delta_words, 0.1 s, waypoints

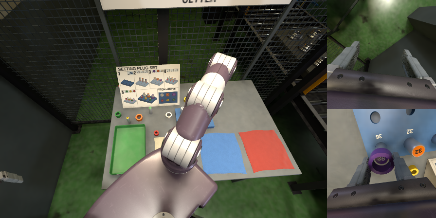R 288 797 545, 0 100 0, -100 0 -7, 51. L -621 644 41, 0 100 0, -73 0 -68, 94. Base. Head -43 57. Camera 906, 0 84 54, 100 0 0

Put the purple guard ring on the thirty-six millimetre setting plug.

R down 8 cw 1 close 10 L right 0 tipaway 0 B500500500 E504501
